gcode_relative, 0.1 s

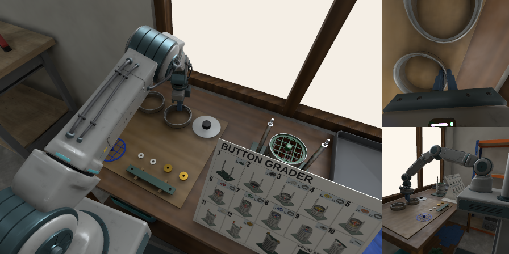R 699 13 27, 0 0 -100, 98 21 0, 8. Base. Camera 59 -264 753, 59 21 -78, 35 -94 2

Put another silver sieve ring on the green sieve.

G91 G1 X0.8 Y-0.6 Z5.9 A0.0 B0.0 C0.0 S0.0
